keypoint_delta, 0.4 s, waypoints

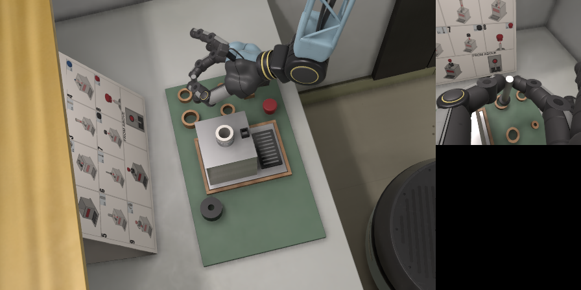R -123 1093 661, -84 52 17, 17 -5 98, 6, tips 0 -16 174, 30 103 173, 0 14 177, -30 103 173. Camera 1307, -6 91 41, 100 7 0

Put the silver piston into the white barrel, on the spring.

R540440431501500504499500492t500528485i500494502m500457473r500492503
